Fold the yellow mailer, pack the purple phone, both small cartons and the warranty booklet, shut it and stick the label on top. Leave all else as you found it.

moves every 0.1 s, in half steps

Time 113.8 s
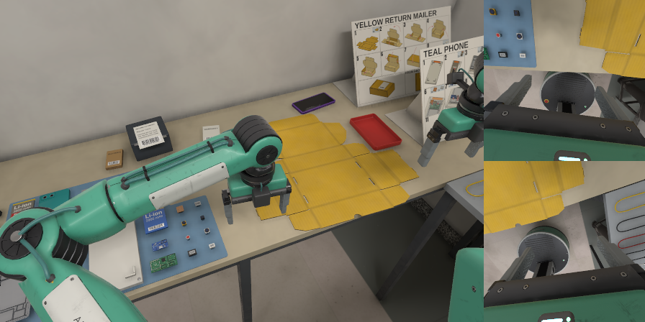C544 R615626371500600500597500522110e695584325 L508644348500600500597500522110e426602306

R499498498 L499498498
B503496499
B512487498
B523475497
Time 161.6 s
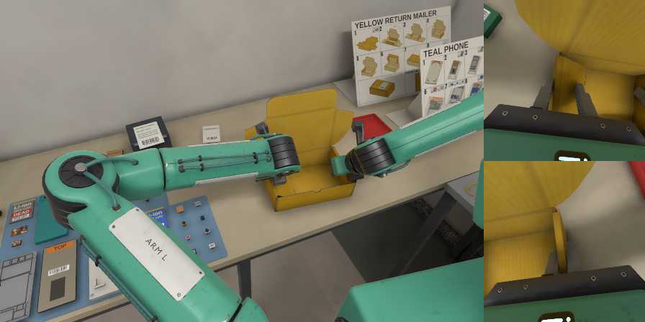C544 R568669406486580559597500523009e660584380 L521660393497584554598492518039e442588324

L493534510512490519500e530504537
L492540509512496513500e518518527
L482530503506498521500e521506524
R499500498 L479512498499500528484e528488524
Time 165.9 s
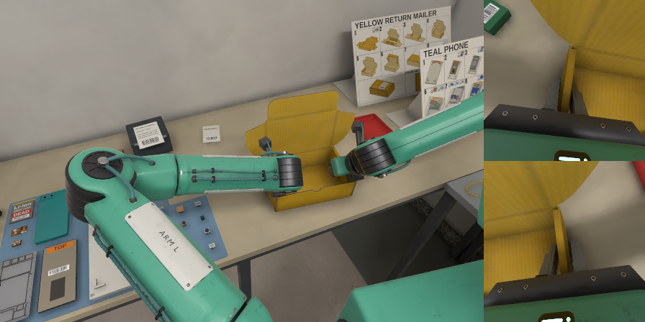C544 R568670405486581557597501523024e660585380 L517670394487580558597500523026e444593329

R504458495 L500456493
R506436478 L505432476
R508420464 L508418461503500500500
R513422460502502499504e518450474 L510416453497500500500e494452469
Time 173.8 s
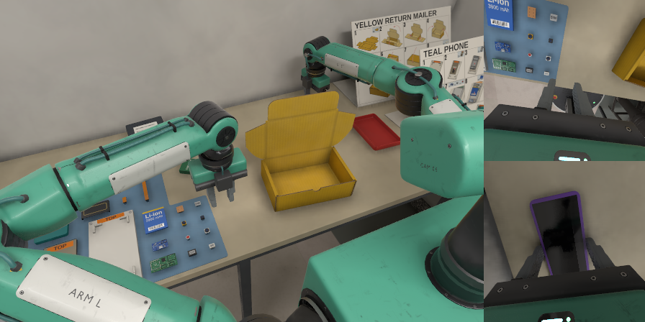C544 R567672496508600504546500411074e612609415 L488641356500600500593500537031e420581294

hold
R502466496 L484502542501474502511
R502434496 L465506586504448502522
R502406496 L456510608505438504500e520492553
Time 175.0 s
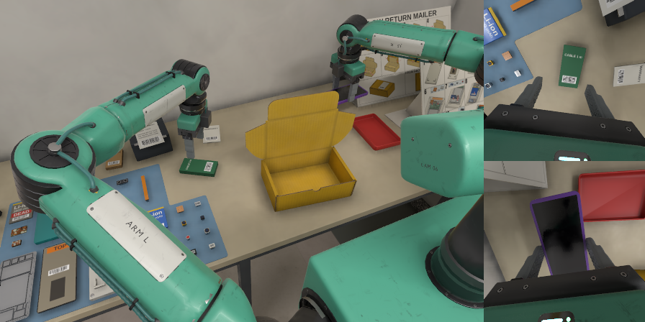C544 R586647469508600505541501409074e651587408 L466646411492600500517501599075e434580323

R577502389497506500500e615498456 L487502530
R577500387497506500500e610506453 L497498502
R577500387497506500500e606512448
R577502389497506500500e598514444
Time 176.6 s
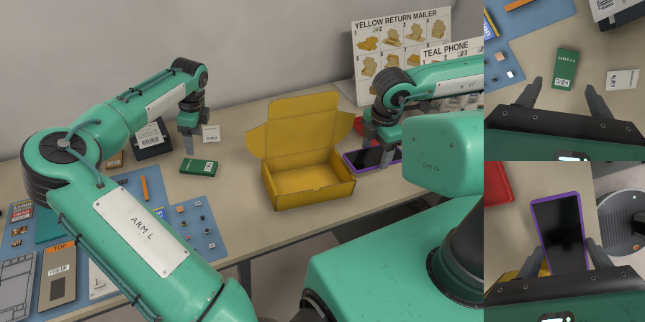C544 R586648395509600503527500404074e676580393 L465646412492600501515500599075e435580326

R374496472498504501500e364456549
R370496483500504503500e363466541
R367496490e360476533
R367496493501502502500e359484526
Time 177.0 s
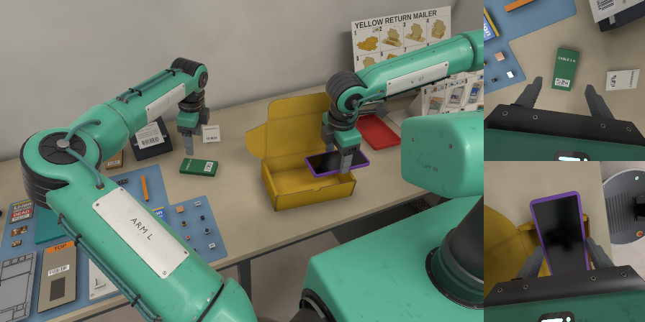C544 R559647393509600502525500403074e648572402 L465646412492600501515500599075e435580326

R371496492501504502500e365490517
R410498493e406496508
R459498496
hold
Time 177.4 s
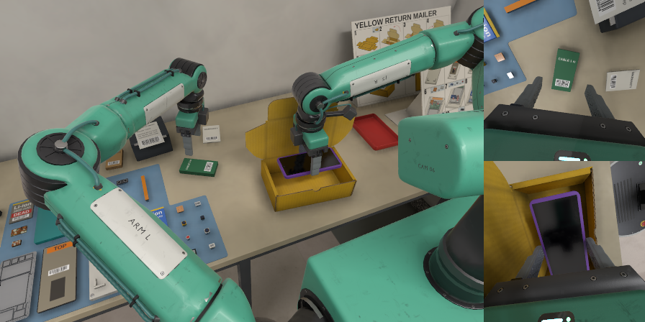C544 R544647392509600503523501403074e629570404 L465647412492600501515500599075e435580325

R502498499498500501500
hold
R499500498
R502520499
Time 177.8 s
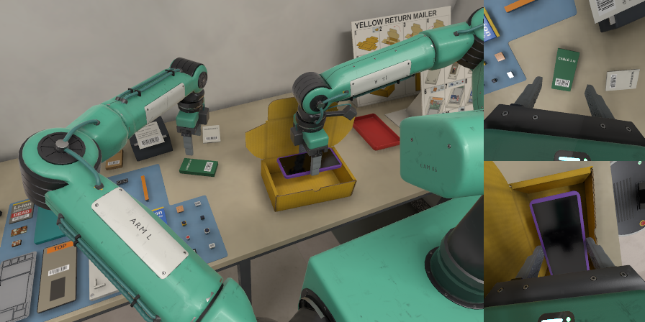C544 R544648392508600502523500403074e629571404 L465646412492600501515500599075e435580325

R502548499500502500500
R500566500
R500570500
R502564499e482528513
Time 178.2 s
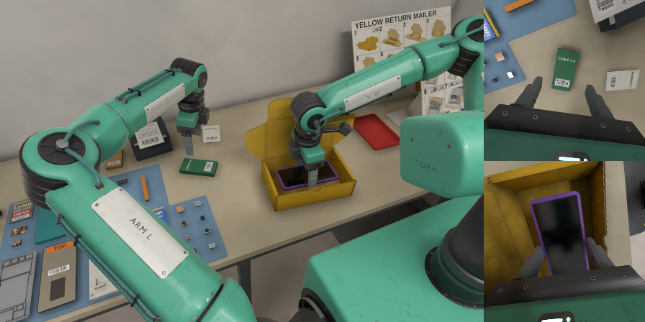C544 R544662392509600502522500403074e627577407 L465646412492600501515500599075e435580325

R502558499e483524510
R502544499
R502532499
R502516499
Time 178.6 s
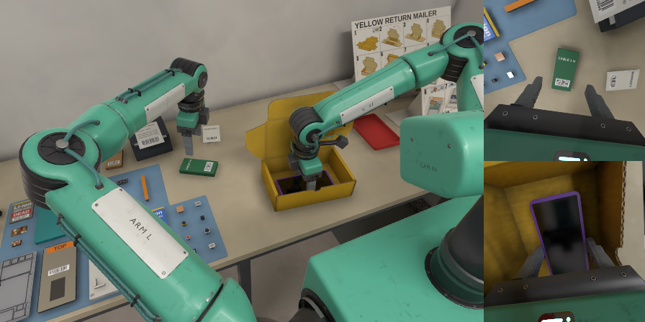C544 R544671392509600502522500403074e624581409 L465646412492600501515500599075e435580325

R500506497500500500510
R500500497501500502508
R500498497
R502494499
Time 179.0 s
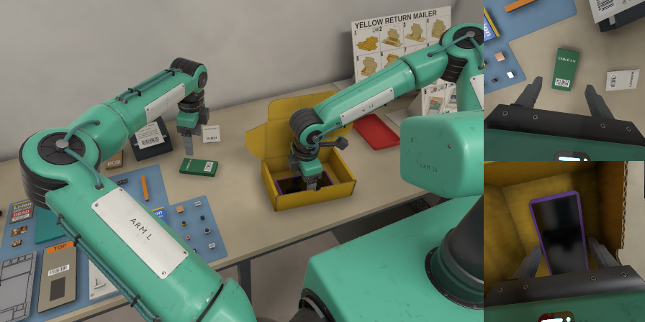C544 R544671392508600502522500403082e624581409 L465646412492600501515500599075e435580325

hold
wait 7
R501498502
hold
hold
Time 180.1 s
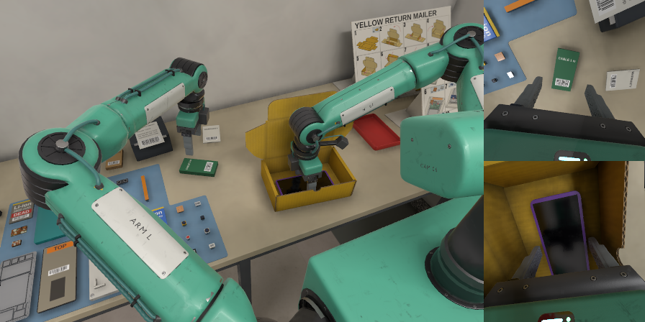C544 R544670392508600502522500403082e624581409 L465646412492600501515500599075e435580325

hold
R500468497 L504528499
R500436497 L507558502500502500500
R502410499 L507574502
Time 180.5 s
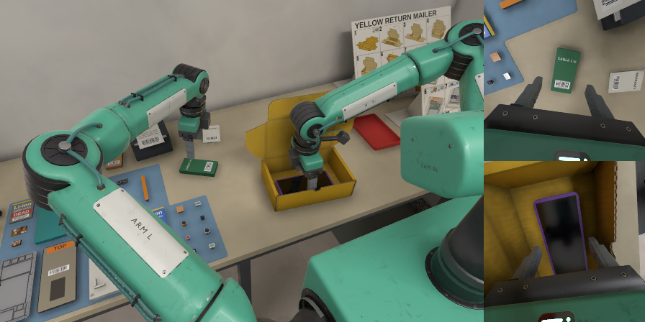C544 R543664392508600502522500403082e626578408 L465652413492600501516500599075e435583327

R506406498499496498500e520460480 L506568501e500530520
R525424494500480500500 L504564499e501524514
R547450490498460501500 L502558499
R568472487498442501500 L502548499
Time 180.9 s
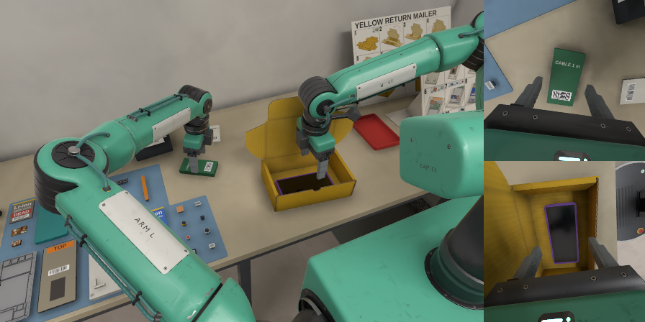C544 R548649391507600503536500407082e634572404 L466666413492600501516500599075e434588329

R575484486497434502500 L503534500500502500485
R579488485497430502500 L503516500
R581490484497430502500e592528489 L502504499501500502473
R583490490498430501500e594528482
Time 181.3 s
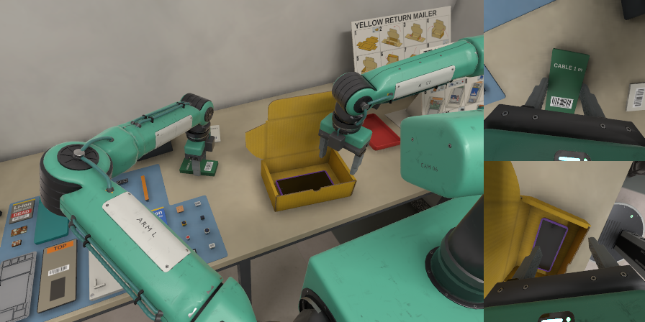C544 R562646389504600504572500431082e653577403 L466671413492600501517500599054e434591330

R583488497497430500500e596534478
R584488509496430501500e597542472
R586488518496430501500
R588488527496430498500
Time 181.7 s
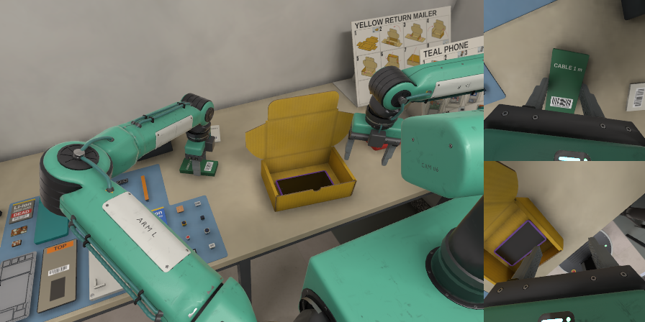C544 R582644390500600502598501481082e675586397 L466671413491600502517500599053e434591330

R591486534496430498500
R592486539496430498500
R586486538496434498500e572542453
R554490525499458498500e540520470 L500498497500500500500
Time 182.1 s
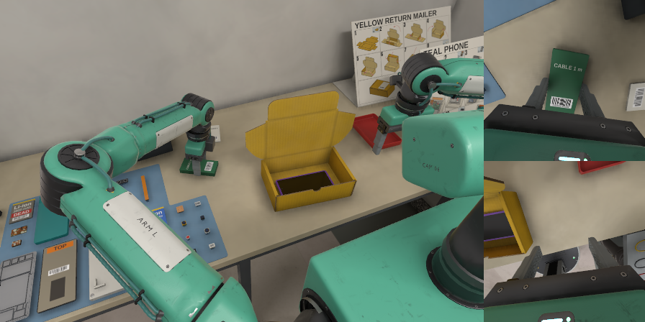C544 R600641398499600499595501530082e693596387 L466671413491600502517500599053e434591330

R520496510
R500498500
hold
hold
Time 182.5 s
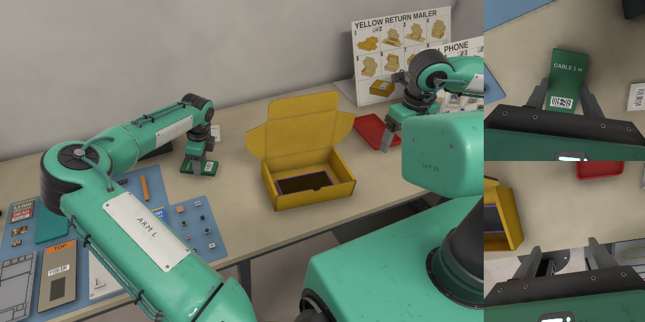C544 R603641400500600500593500537082e695597385 L466671413491600501517500599053e434591330

hold
R499498498
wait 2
R498498497
hold
R499498498500498500500
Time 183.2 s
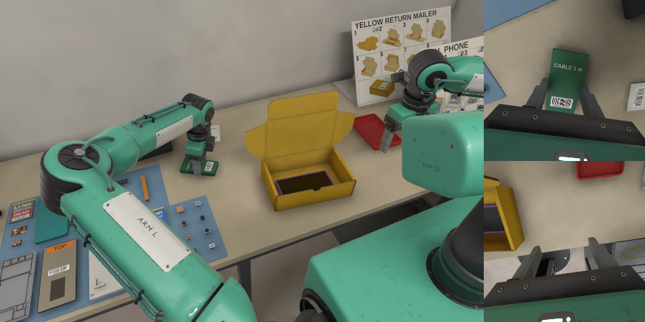C544 R603641400500600500593500536082e694597385 L466671413491600501517500599053e434591330

L499480498
L500450497
L500418497
L499398496e510458490
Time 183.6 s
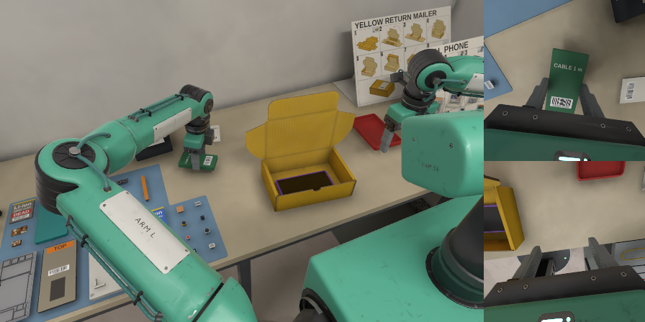C544 R603641400500600499593500537082e694597385 L466662413491600502517500599053e434587329

L502394483500506500500e507452480
L511398462500516500500e498454467
L526416438500528500500e486464455
L547442420499538498500e481474452
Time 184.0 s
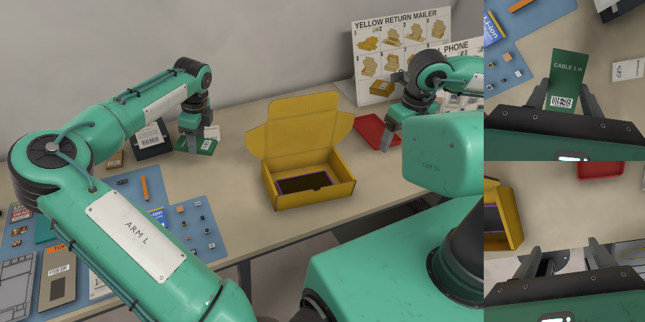C544 R603641400500600499593500537082e694597385 L469642406491600503527499596053e433578321

L570468410497546500500e484482459
L589488408498548501500e491486472
L599498415498548501500e499490488
L601504424499546498500e507492502
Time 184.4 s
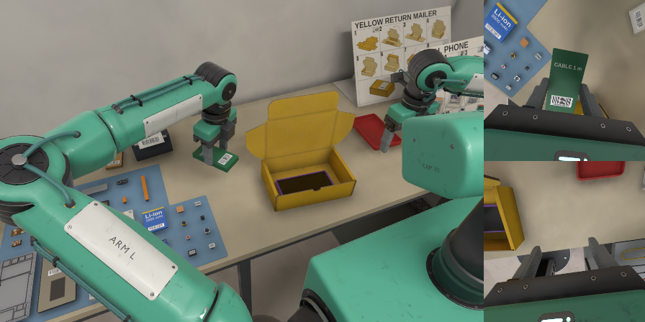C544 R603641400500600499593500537082e694597385 L486638388492600505558500582053e431574314

L604506442499546498500e518490521
L608510461499544498500e532490543
L612514486499542498500e549494566
L614518509499542498500e559498578
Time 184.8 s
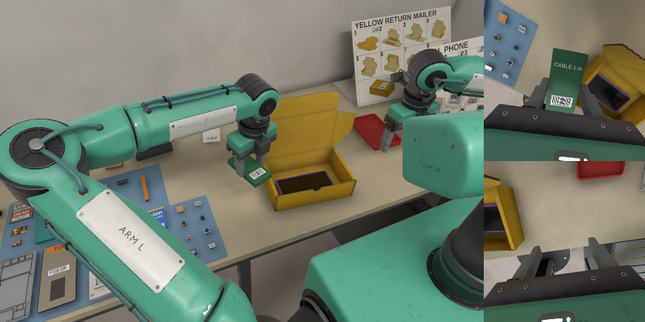C544 R603641400500600500593500537082e694597386 L507640380494600507580500560053e437571321

L616522528500540500500e573504590
L617524542500538500500e583510593
L616524551500538500500e589518591
L618524554502538499500e594522585
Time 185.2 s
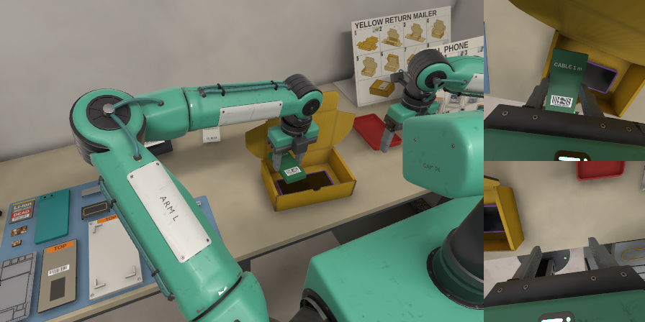C544 R603641400500600499593500537082e694597386 L532645388496600507594501535053e454573340

L592520543502528499500e575520563
L547510520502514499500
hold
R496496495 L496496498
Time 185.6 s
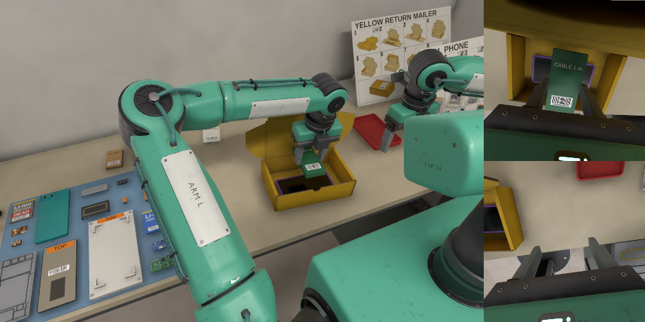C544 R603641400500600499593500537082e694597386 L544647394497600508597501522053e464575348

hold
L500516500
L500550497
L498576497
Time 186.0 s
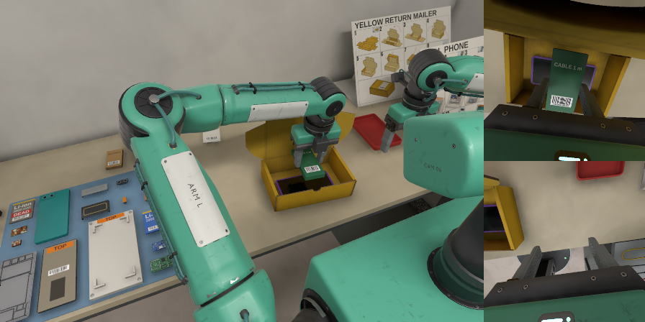C544 R603641400500600500593500537082e694597386 L544650394497600508597501523053e464577349

L498580497e503538520
L499568498e505530516
L500550497
L499530496500498500510
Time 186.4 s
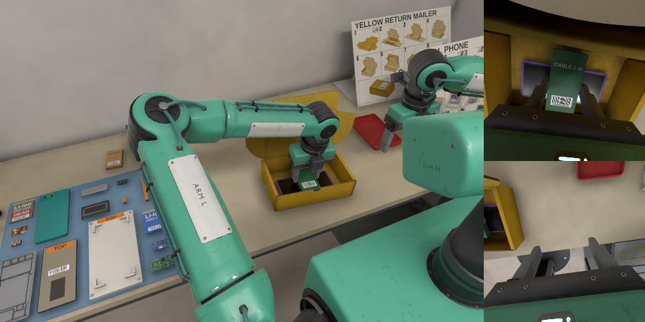C544 R603641400500600499593500537082e694597386 L544667394497600508597501523053e465584353

L498512497
L499504498502500499506
L500494500
L499492498500500500500
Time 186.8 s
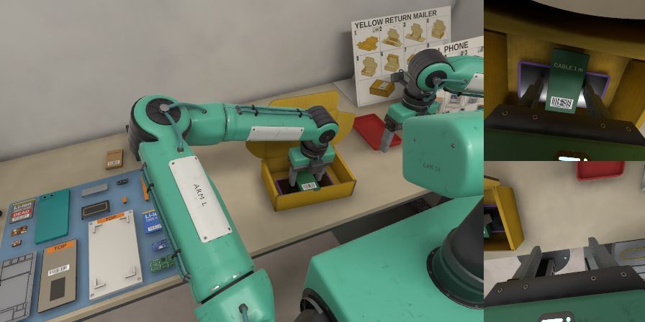C544 R603641400500600499593500537082e694597386 L544668394498600509597500523069e465585353

hold
hold
hold
L500464497
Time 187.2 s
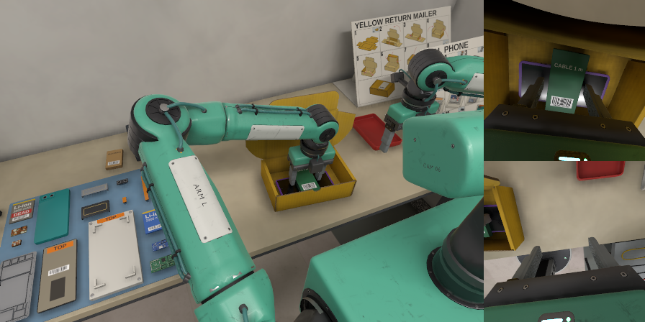C544 R603641400500600499593500537082e694597386 L544667394498600508597500523069e465584353

L499430496
L492406493e491456474
L479408488e480458467
L441430475e448470451
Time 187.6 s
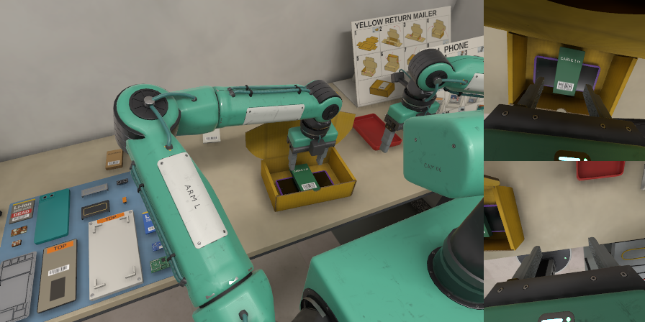C544 R603641400500600499593500537082e694597386 L541649393498600509597500523069e462576348

L404460459e416488435
L380474450e401498419
L377478447e401506412
L380480450e407512407
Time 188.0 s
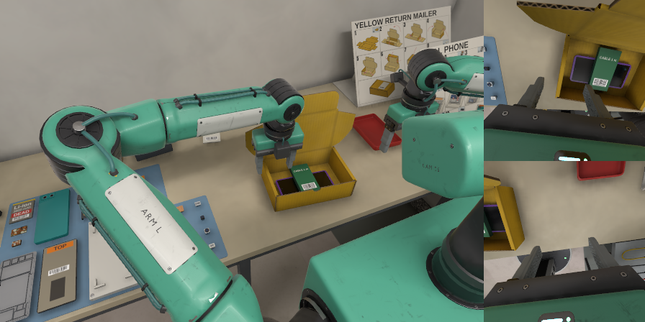C544 R603641400500600499593500537082e694597386 L517644383498600509597500523069e443575331

L380482457498498501500e416516405
L377484470e426524408
L377486483e436528415
L380492500e449528428
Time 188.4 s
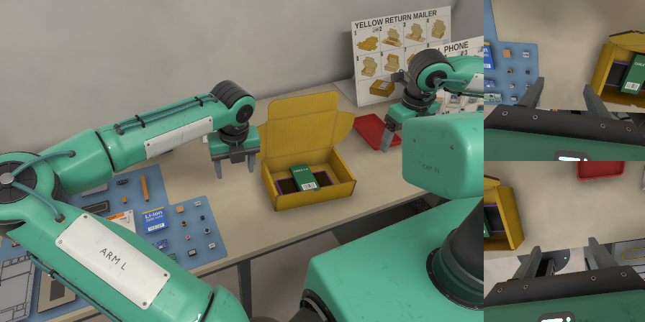C544 R603641400500600499593500537082e694597385 L492641378498600508597500524069e427579312

L382498516
L381502535
L380504547
L383504553501498502500e487522490
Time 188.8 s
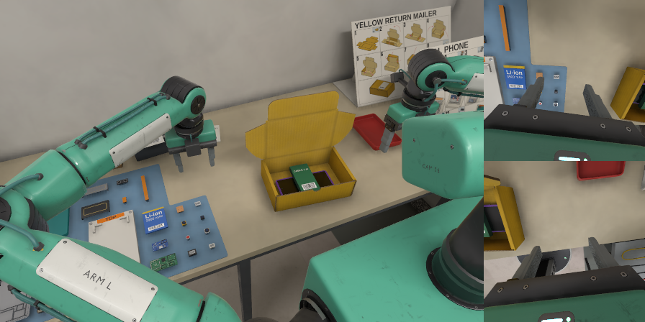C544 R603641400500600499593500537082e694597385 L468642386498600508597500524069e420586303

L385506557e494516499
L383504558e497518510
L382506559e502518519
L382506559e506514528
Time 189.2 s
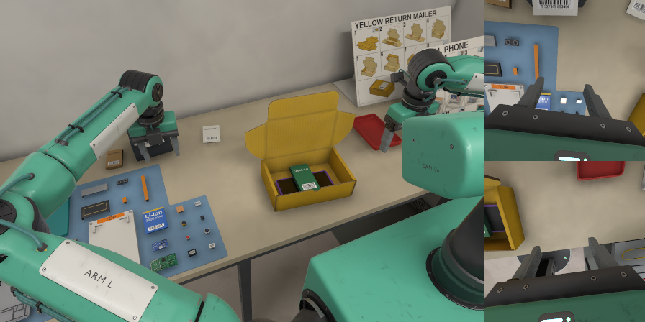C544 R603641400500600500593500537082e694597385 L443643398498600508597500525069e419589303

L385506559e509514536
L385506559e514516545
L383506561501498502500e521516557
L383506561e528518567
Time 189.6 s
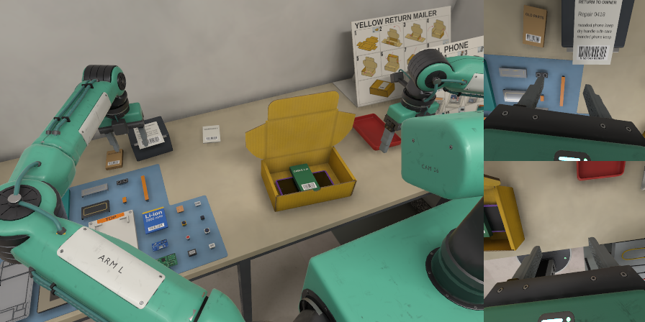C544 R603641400500600500593500537082e694597385 L418645410498600508597500525069e422593311

L389504559e535520576
L403504551e541522577
L418504544e549524581
L427502540e561524587
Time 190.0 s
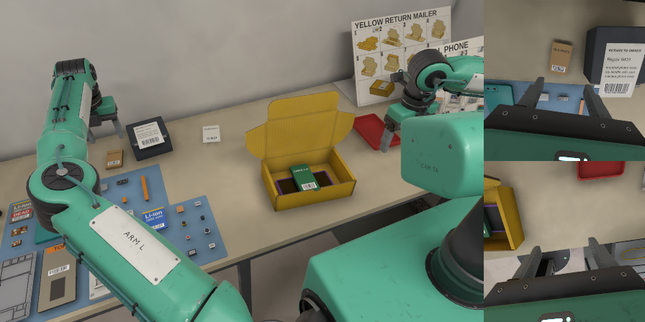C544 R603641400500600500593500537082e694597385 L398646421499600508597499525069e430597326

L455500524e545522566
L484498509e524512532
hold
hold
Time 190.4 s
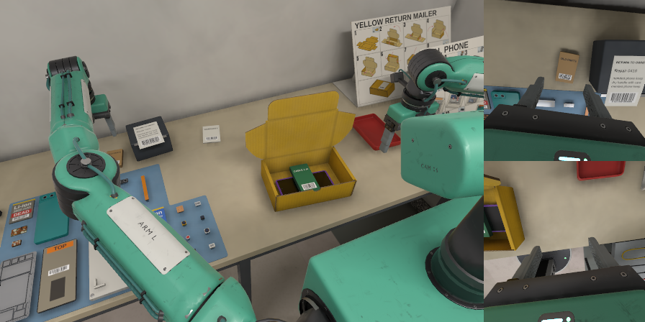C544 R603641400500600500593500537082e694597385 L394646423498600508597500525069e435599334

hold
hold
L503500498
hold
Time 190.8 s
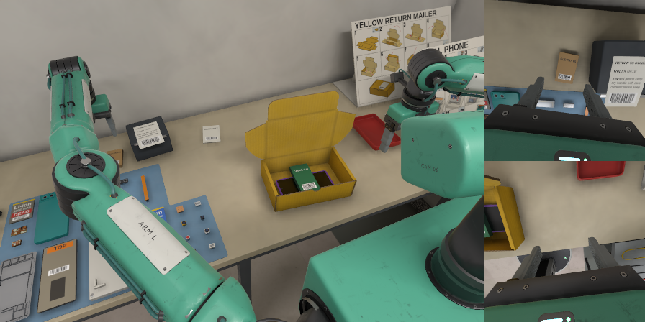C544 R603641400500600499593500537082e694597385 L394646423497600508597501526069e435599334

L503498498
hold
hold
hold
L504528499
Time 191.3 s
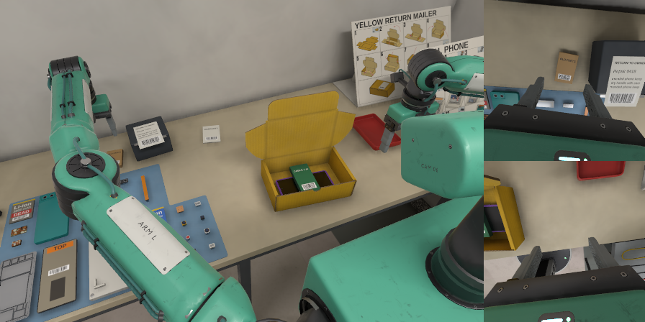C544 R603641400500600499593500537082e694597385 L395646423497600508597501526069e435599334

L507558502500502500500
L505576504
L505570504
L503566500
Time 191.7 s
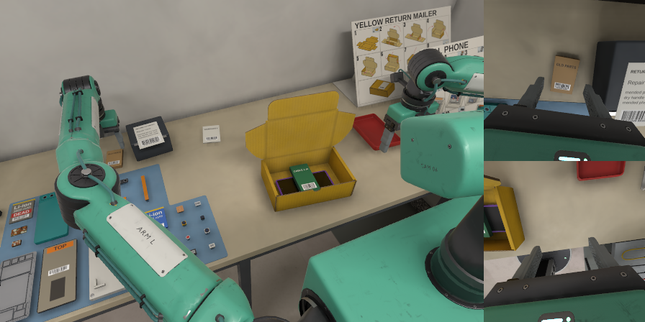C544 R603641400500600499593500537082e694597385 L396662424497600508597501525069e433605334

L500558497
L500548497e502524506
L502534496e502516506
L502516499e506510505
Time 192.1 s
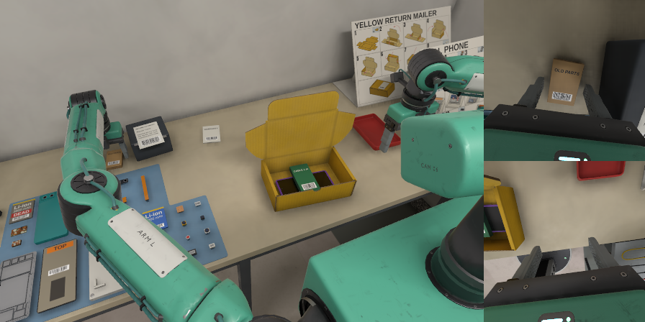C544 R603641400500600500593500537082e694597385 L396671424497600508597501525069e432610333

Le508506507
hold
L500498497502500499486
hold
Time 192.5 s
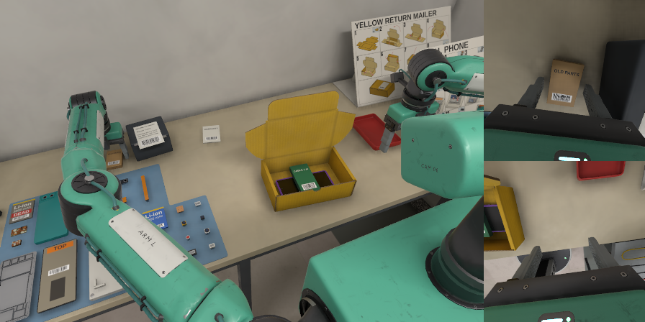C544 R603641400500600499593500537082e694597385 L396671424498600509597500525059e432610333

L502498496500500500500
hold
hold
hold
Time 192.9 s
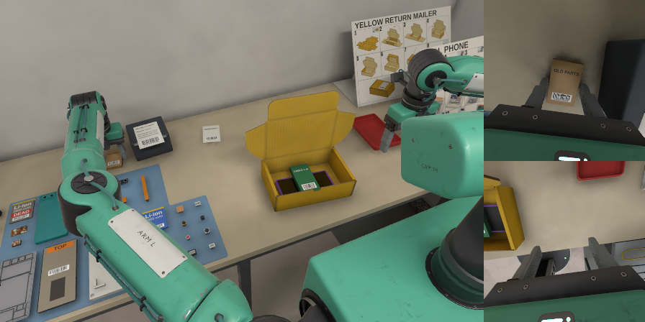C544 R603641400500600500593500537082e694597385 L396671424498600508597500525055e432610333

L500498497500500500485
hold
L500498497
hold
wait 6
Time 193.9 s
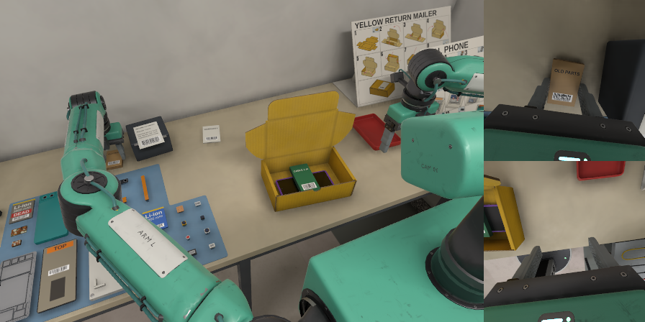C544 R603641400500600499593500537082e694597385 L396671424498600508597500525049e432610333

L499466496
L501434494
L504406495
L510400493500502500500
